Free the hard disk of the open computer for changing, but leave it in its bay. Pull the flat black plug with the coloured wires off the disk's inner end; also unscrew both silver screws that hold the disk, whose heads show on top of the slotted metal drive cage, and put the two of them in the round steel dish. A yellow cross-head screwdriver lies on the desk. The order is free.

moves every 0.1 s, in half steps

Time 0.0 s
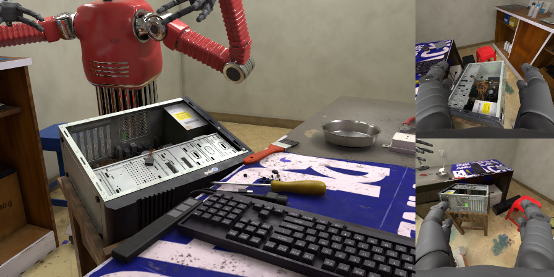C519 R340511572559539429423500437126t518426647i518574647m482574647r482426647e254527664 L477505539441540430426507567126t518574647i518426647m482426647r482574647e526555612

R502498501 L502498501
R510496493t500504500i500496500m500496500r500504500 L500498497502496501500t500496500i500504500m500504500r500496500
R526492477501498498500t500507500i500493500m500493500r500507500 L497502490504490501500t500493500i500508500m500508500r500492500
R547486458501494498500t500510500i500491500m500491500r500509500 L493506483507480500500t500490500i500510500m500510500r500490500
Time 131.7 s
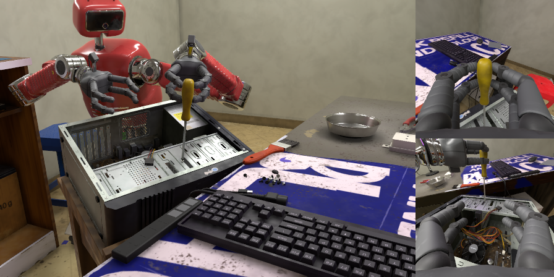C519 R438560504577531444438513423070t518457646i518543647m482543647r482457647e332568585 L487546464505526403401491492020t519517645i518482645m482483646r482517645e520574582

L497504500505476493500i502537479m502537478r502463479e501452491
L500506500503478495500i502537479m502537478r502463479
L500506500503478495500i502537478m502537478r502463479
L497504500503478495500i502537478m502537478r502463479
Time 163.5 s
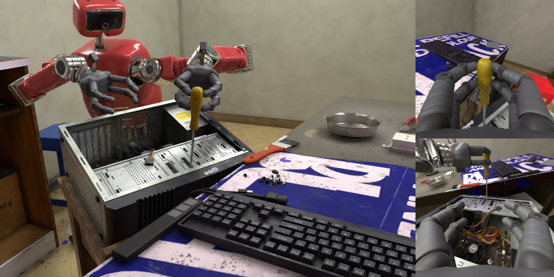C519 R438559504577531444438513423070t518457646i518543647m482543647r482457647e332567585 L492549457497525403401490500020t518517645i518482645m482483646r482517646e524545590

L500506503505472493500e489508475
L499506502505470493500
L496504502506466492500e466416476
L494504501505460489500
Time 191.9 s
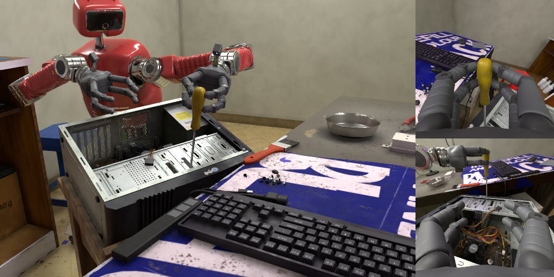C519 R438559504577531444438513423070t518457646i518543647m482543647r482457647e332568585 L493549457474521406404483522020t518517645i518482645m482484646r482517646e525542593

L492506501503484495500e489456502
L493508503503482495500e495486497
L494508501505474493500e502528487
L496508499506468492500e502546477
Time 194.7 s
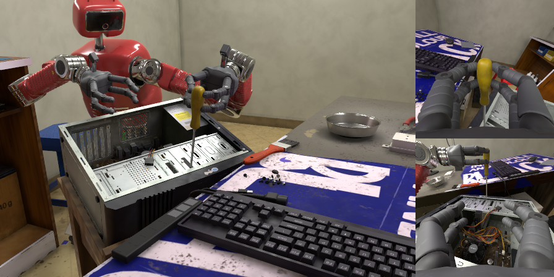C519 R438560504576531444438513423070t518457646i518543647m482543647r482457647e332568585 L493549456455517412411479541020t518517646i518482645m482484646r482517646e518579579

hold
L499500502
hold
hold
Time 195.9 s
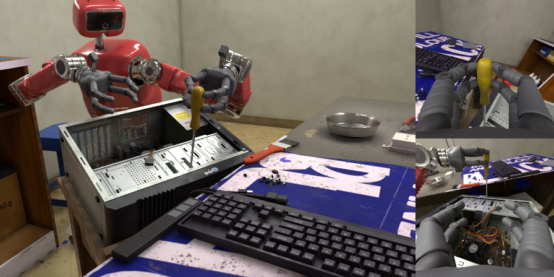C519 R438559504577531444438513423070t518457646i518543647m482543647r482457647e332568585 L493549457462519409408481534020t518517646i518482645m482484646r482517646e519579581

L490506503508456489500
L493506503505458489500
L494506501504464491500e502476497
L494506501506470492500e499476492
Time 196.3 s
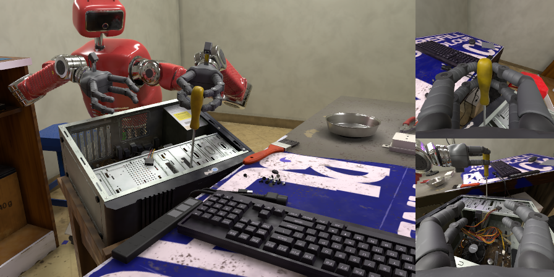C519 R438559504577531444438513423070t518457646i518543647m482543647r482457647e332568585 L492549457490523403401488507020t518517646i518482645m482484646r482517646e521573583

L496506502507470493500e493484485
L499506502505470493500e488496479
L497508500505470493500e474524464
L494508498507464490500e451546441
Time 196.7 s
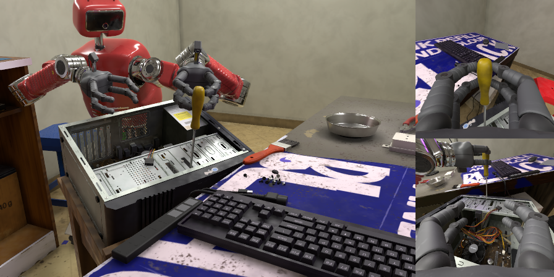C519 R438560504577531444438513423070t518457646i518543647m482543647r482457647e332568585 L493549457512526404401493486020t518517646i518482645m482484646r482517646e519572578

L492506497508458489500e435548426
L490506497507458490500e437532433
L491502499506468492500e458504455
L496500499505480493500e479488475
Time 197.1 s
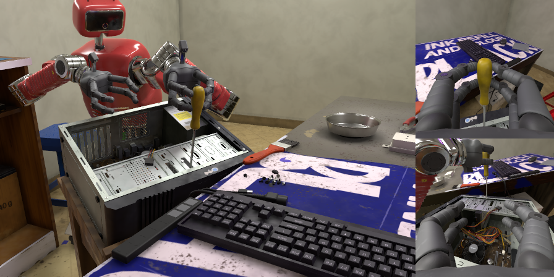C519 R438560504577531444438513423070t518457646i518543647m482543647r482457647e332568585 L492549457536528411407499463020t518518646i518482645m482484646r482517646e508577566

L500496500502490497500
L503494500499504502500
L506492502497526508500
L509492504493544513500
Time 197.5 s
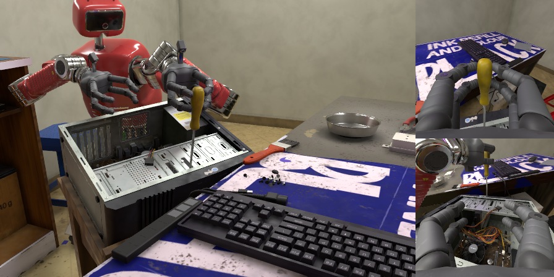C519 R438560504577531444438513423070t518457646i518543647m482543647r482457647e332568585 L492549456534528411407500464020t518517646i518482645m482484646r482517646e510575568

L509490509492552514500
L504490505495544511500
L500490503496534509500
L500494500497528508500e525420547
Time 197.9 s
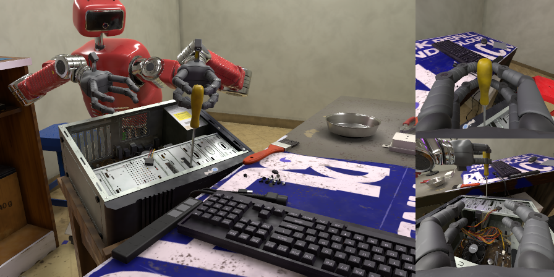C519 R438559504577531444438513423070t518457646i518543647m482543647r482457647e332567585 L492548457504526404401491494020t518517646i518482645m482484646r482517646e522560583

L503496502497524508500e516436539
L507496505497524508500
L505498503497524508500
L506496502497524505500e504480515
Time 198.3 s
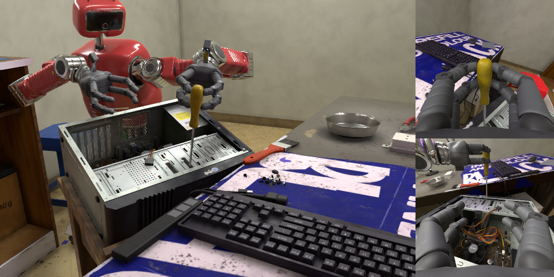C519 R438559504577531444438513423070t518457646i518543647m482543647r482457647e332568585 L492548457486524404402486511020t518517646i518482645m482484646r482517646e525549590

L504498501497524505500
L507498500497524508500
L507498500497524508500
L506498499497524508500
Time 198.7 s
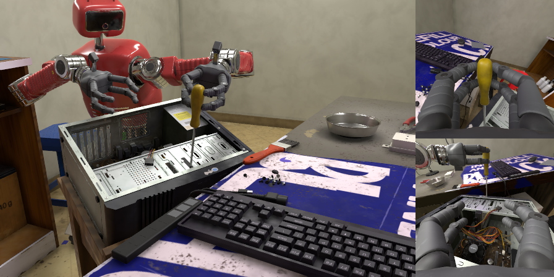C519 R438559504577531444438513423070t518457646i518543647m482543647r482457647e332568585 L493548457470521407405482527020t518517646i518482645m482484646r482517646e525550591

L501500498498524506500
L500498500497524505500
L502496501497520505500
L502498501
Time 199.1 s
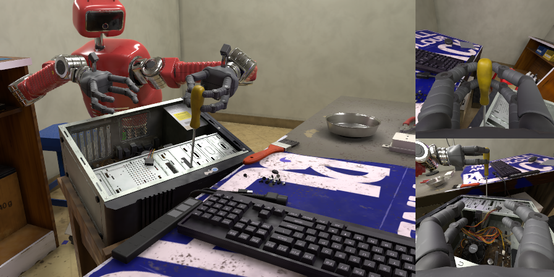C519 R438560504577531444438513423070t518457646i518543647m482543647r482457647e332568585 L493548456455517413412479542020t518517646i518482645m482484646r482517646e525556588

hold
hold
hold
hold
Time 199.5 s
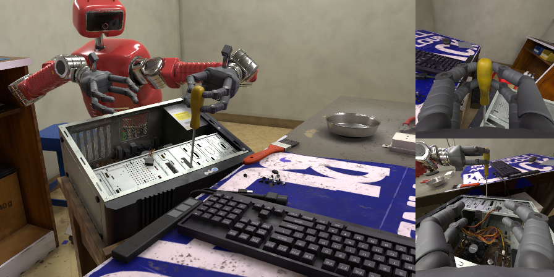C519 R438560504577531444438513423070t518457646i518543647m482543647r482457647e332568585 L493549456453517413412479543020t518517646i518482645m482484646r482517646e524556588

L499498502
L499502502
L499504502
L500504503500494497500
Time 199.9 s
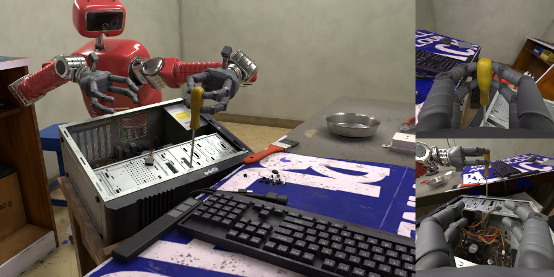C519 R438559504577531444438513423070t518457646i518543647m482543647r482457647e332568585 L493549456453517413412479543020t518517646i518482645m482484646r482517646e525556588

L499506504501490496500
L499506504502488497500
L498506503502486497500
L496506502503486495500
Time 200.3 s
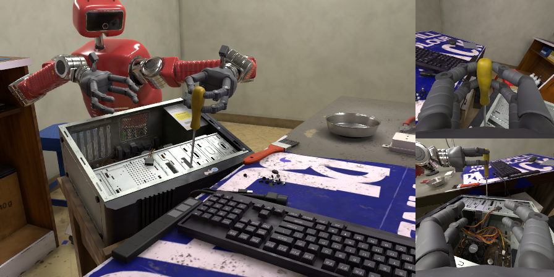C519 R438560504577531444438513423070t518457646i518543647m482543647r482457647e332568585 L493549457461518410409480535020t518517646i518482645m482484646r482517646e525553590

L496506502503486495500
L497506500503488495500
L503506502503486495500e496448512
L509504504503484495500
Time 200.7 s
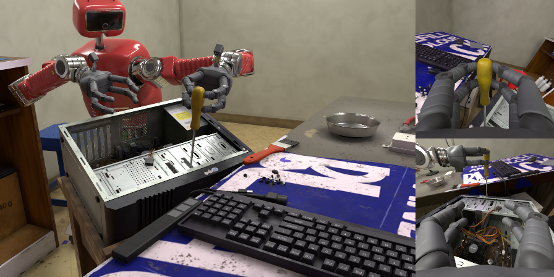C519 R438560504577531444438513423070t518457646i518543647m482543647r482457647e332568585 L493549456471520406405483526020t518517645i518482645m482484646r482517646e525546592

L495504504503486495500
L484508501503490495500e478430499
L484508501505490493500m500536479r500462477e488470496
L496508502505486496500e501506496
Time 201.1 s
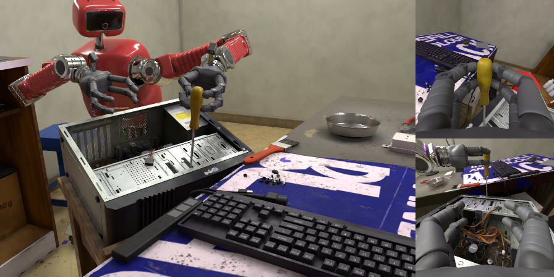C519 R438560504577531444438513423070t518457646i518543647m482543647r482457647e332568585 L492549457480522405403485517020t518518646i518482645m482484646r482517646e522532593

L497508500505474493500e508538489
L497508500506464492500e505546479
L497506500505460489500e495532469
L496506502507458490500e483500466
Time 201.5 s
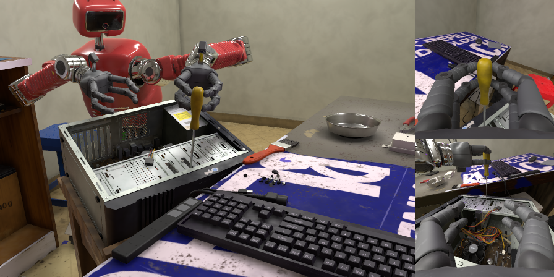C519 R438560504577531444438513423070t518457646i518543647m482543647r482457647e332568585 L492549456502525403401491496020t518517646i518482645m482484646r482517646e522538589

L498506503507456490500e464452462
L494506501505454489500
L493506500505458489500e437420455
L493506500504466491500
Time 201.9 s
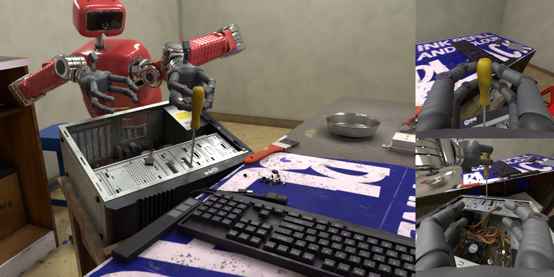C519 R438559504577531444438513423070t518457646i518543647m482543647r482457647e332568585 L492549456532527409406499466020t518517646i518482645m482484646r482517645e513526581

L496506502505478493500
hold
L502506501
hold
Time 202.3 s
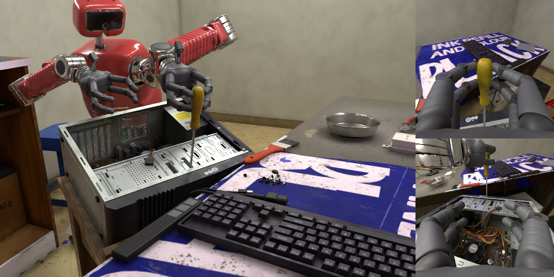C519 R438559504577531444438513423070t518457646i518543647m482543647r482457647e332568585 L492549456542527413410502457020t518517646i518482645m482484646r482517645e508521578

hold
L502498501
L504494501500502503500
L506492502498516506500
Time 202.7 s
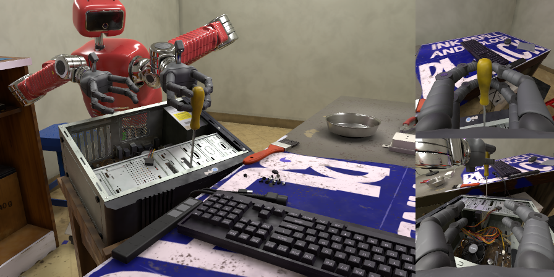C519 R438560504577531444438513423070t518457646i518543647m482543647r482457647e332568585 L492549456541528413409502458020t518517646i518482645m482484646r482517645e508521578

L507490505496532509500
L507492507495540511500e566582542
L504494505495542511500e559592537
L502496501494536508500e539566528
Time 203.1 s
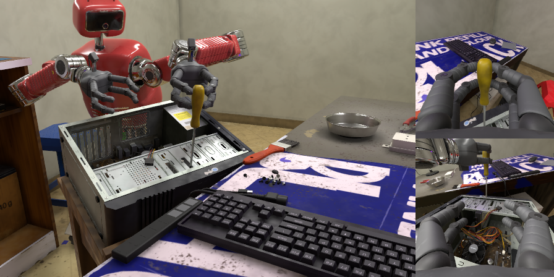C519 R438560504577531444438513423070t518457646i518543647m482543647r482457647e332568585 L492548457516528405402494482020t518517646i518482645m482484646r482517645e520535586

L502492501495524507500
L500496503497518505500e508502516
L504498501498516506500
L506498502499518504500e505496513
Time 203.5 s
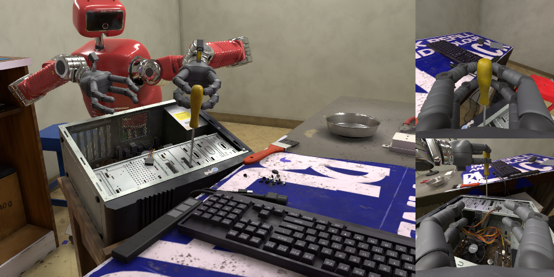C519 R438560504577531444438513423070t518457646i518543647m482543647r482457647e332568585 L492548456500526403401490497020t518517646i518482645m482484646r482517645e522538590

L503496502498518503500
L502498501498518503500
L503498502497516505500
L502498504498516506500
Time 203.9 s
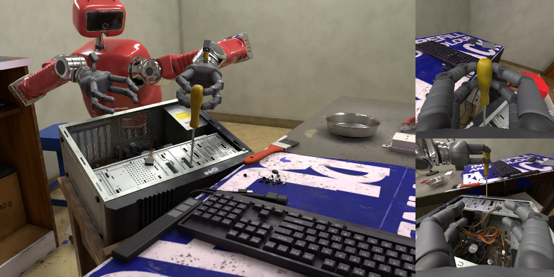C519 R438559504577531444438513423070t518457646i518543647m482543647r482457647e332568585 L492548457487524404401487510020t518517646i518482645m482484646r482517645e523535592

L506498502498516506500e465410507
L510498500498516503500e430368494
L506492499497518505500e403362475
L501494498494530508500e420416460
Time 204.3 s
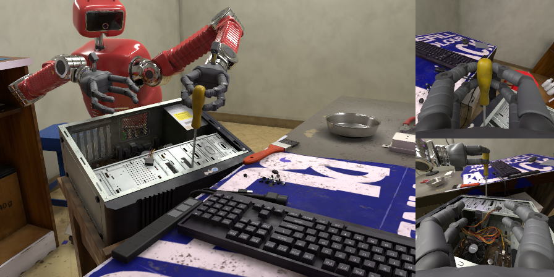C519 R438559504577531444438513423070t518457646i518543647m482543647r482457647e332568585 L493548456475521406404484522020t518517646i518482645m482484646r482517645e510512591

L501494498495540511500e465488456
L506506502497538510500
L503504502499520504500
hold
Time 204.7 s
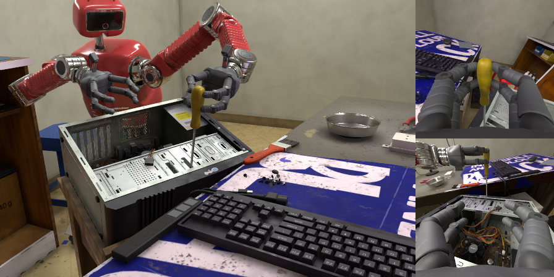C519 R438560504577531444438513423070t518457646i518543647m482543647r482457647e332568585 L493549456454517413412479543020t518517646i518482645m482484646r482517645e506512584

hold
hold
L499498502
L497498500
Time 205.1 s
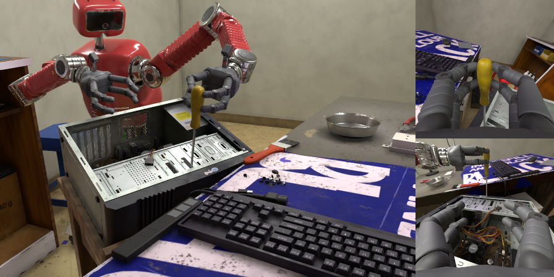C519 R438560504577531444438513423070t518457646i518543647m482543647r482457647e332568585 L493549456453517413412479543020t518517646i518482645m482484646r482517645e506512584

L499500502
L498504503
L499506504500496500500
L499508504501490498500
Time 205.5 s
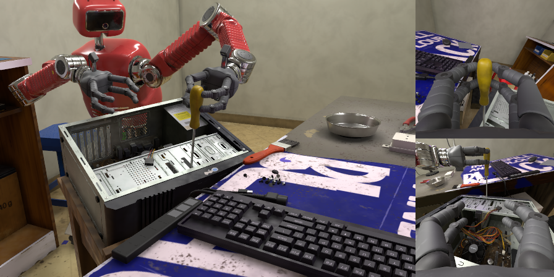C519 R438559504577531444438513423070t518457646i518543647m482543647r482457647e332568585 L492549456454517413412480542020t518517646i518482645m482483646r482517645e506512585

L498508503502486497500
L498508503503484495500e500490514
L499508502503482495500e504494515
L500508503503482495500e513502517
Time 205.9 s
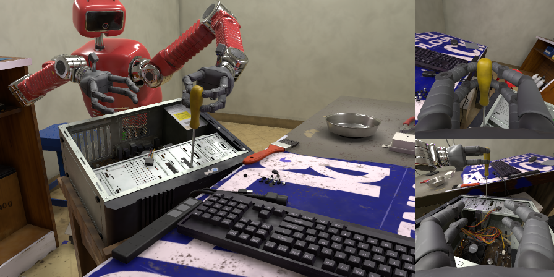C519 R438560504577531444438513423070t518457646i518543647m482543647r482457647e332568585 L492549456465519408407482532020t518517646i518482645m482483646r482517645e507510588

L502506504502480497500
L500508503502480497500
L498514506505484496500
L498516506508486496500e570622513
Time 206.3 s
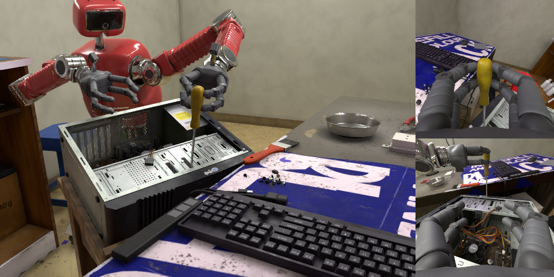C519 R438559504577531444438513423070t518457646i518543647m482543647r482457647e332568585 L493549457477521405403484520020t518517646i518482645m482483646r482517645e516520593

L493512503506484495500e557640496
L492512497505474493500e532620479
L492512497506466492500e509578470
L497510500507462490500e494528471
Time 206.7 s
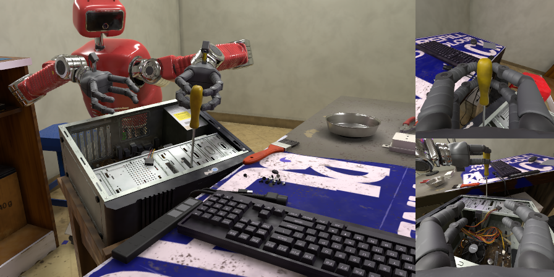C519 R438560504577531444438513423070t518457646i518543647m482543647r482457647e332568585 L492548457494524403401489504020t518518646i518482645m482483646r482517645e524541590

L499510502506462492500e484490471
L496510502506460492500e472456470
L494508501507458490500
L493508500507458490500
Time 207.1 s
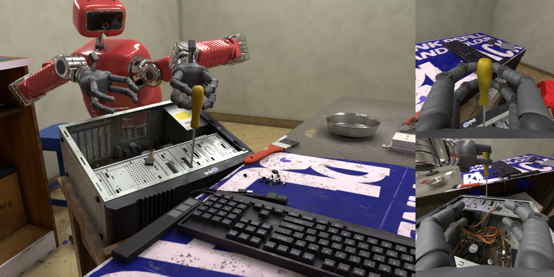C519 R438559504577531444438513423070t518457646i518543647m482543647r482457647e332568585 L492548457522527406403496476020t518517646i518482645m482483646r482517645e518534584

L496508499506464492500
L497506500505474493500
L499502502502484497500
L500498500
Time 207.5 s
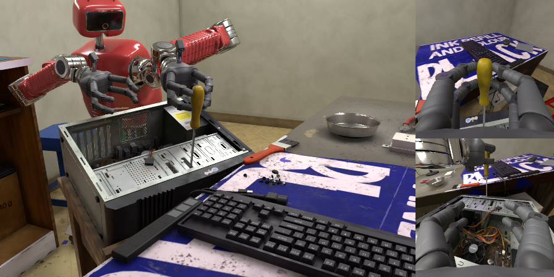C519 R438559504577531444438513423070t518457646i518543647m482543647r482457647e332568585 L492548456541527413409502458020t518517646i518482645m482483646r482517645e509523578

L504496501500508503500
L508494503497528508500
L510492507493542513500e571590546
L507494507493546513500e568630536
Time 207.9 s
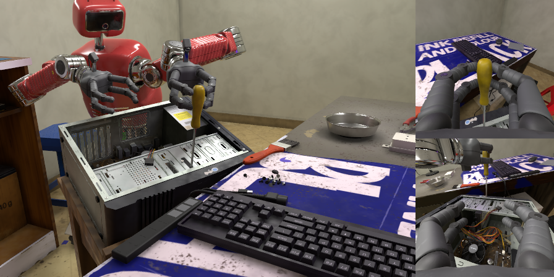C519 R438559504577531444438513423070t518457646i518543647m482543647r482457647e332568585 L493548457525528407404497473020t518517646i518482645m482483646r482517645e517532583

L505496503495540511500e548642519
L503496500496534509500
L500494500495528507500e498646479
L499496502495526507500
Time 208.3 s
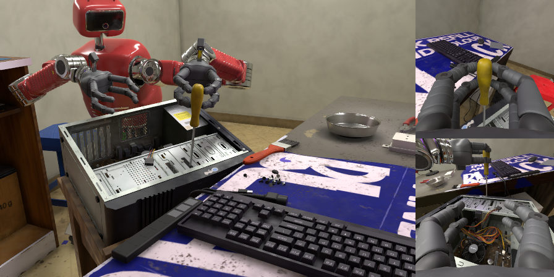C519 R438559504577531444438513423070t518457646i518543647m482543647r482457647e332568585 L492547457499525403401489498020t518517646i518482645m482483646r482517645e523561584

L509504501498526506500
L506494502495526507500
L503494502495526507500
L506502499495528507500
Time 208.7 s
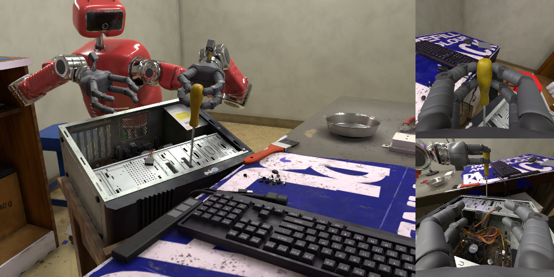C519 R438559504577531444438513423070t518457646i518543647m482543647r482457647e332568585 L492548457480523405403485517020t518517646i518482645m482483646r482517645e521573583

L508500499496536509500e485532487
L510498500495542511500
L504498498493534510500
hold
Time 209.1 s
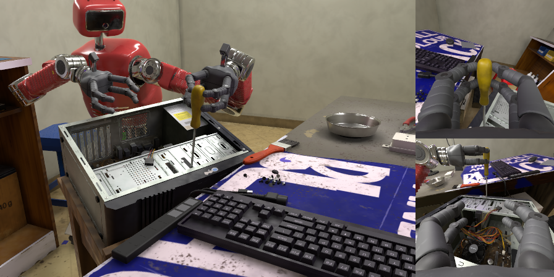C519 R438560504577531444438513423070t518457646i518543647m482543647r482457647e332567585 L493548456455517412411479541020t518517646i518482645m482483646r482517645e518578579

L499498502
hold
hold
L500502503
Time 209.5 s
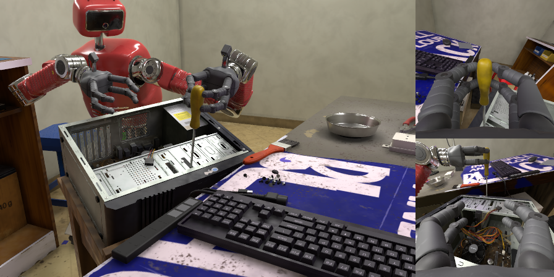C519 R438560504577531444438513423070t518457646i518543647m482543647r482457647e332567585 L493548456454517413412479543020t518517646i518482645m482483646r482517645e518579579

L499504504
L499506504501496498500
L499504504502490497500
L498506503506474492500
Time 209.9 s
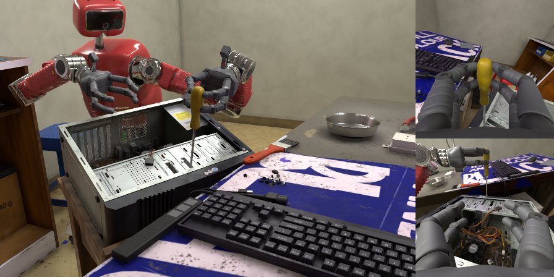C519 R438559504577531444438513423070t518457646i518543647m482543647r482457647e332567585 L493549457457517411410480540020t518517645i518482645m482483646r482517645e518579580

L493506503508460489500e519476521
L490504503508454486500
L493506503505460489500
L493506503506468492500
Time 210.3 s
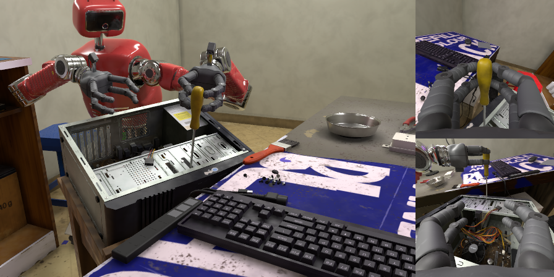C519 R438560504577531444438513423070t518457646i518543647m482543647r482457647e332568585 L492549457485522404402486512020t518517645i518482645m482483646r482517645e521574583

L494506501506472492500e499476492
L497506500506474492500e495480487
L497506500505474493500e492490484
L499506502505474493500e481512472
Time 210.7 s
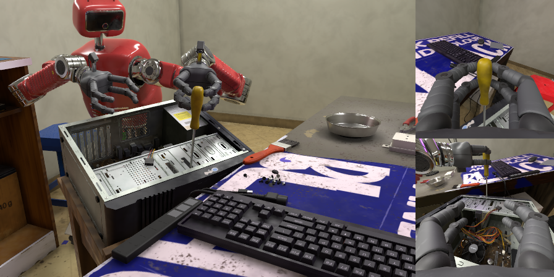C519 R438559504577531444438513423070t518457646i518543647m482543647r482457647e332568585 L492549457504525403401491494020t518517645i518482645m482483646r482517645e521569581

L497506500506470492500e464542454
L494508498507462490500e440560433
L491506499508456489500e429550424
L490504500507462490500e446518442
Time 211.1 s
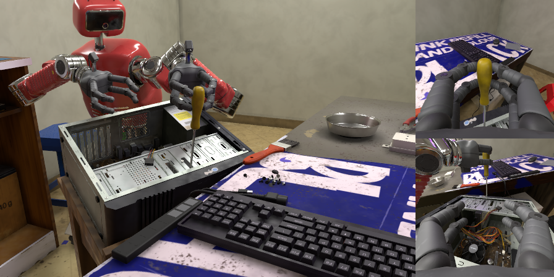C519 R438559504577531444438513423070t518457646i518543647m482543647r482457647e332568585 L492549457529527408405498469020t518517645i518482645m482483646r482517645e510578569

L493502500505472493500e473490469
L500498500503484495500e492480487
L503494500501494498500
L506492499499518504500e530478527
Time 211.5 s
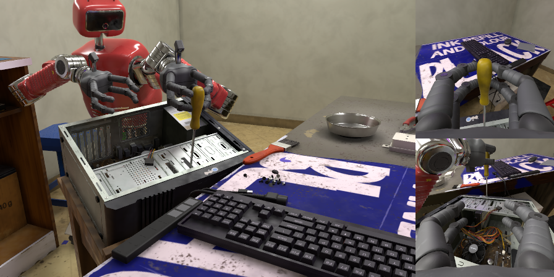C519 R438560504577531444438513423070t518457646i518543647m482543647r482457647e332568585 L492549456542528413410502457020t518517645i518482645m482483646r482517645e507576564

L508492503495540511500e567458568
L511490508492554514500
L504490508492550514500
L504490505495538511500
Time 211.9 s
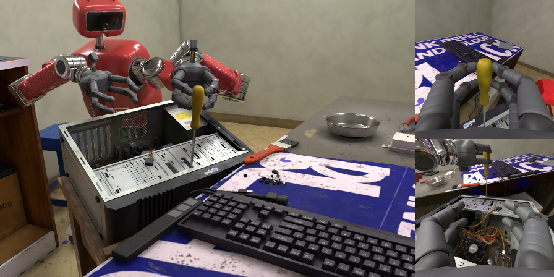C519 R438559504577531444438513423070t518457646i518543647m482543647r482457647e332568585 L492548456511526404401493486020t518517646i518482645m482483646r482517645e521564580

L500494503497528508500
L503496502498526506500
L505496503497526508500
L505496503497526508500
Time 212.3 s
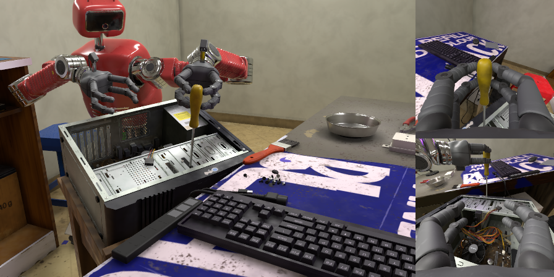C519 R438559504577531444438513423070t518457646i518543647m482543647r482457647e332568585 L492548457491524403401488506020t518517646i518482645m482483646r482517645e525553588

L506498502498524506500
L504498501498524506500t500473486m500537478r500463478
L504498501497524508500
L507496500497524508500
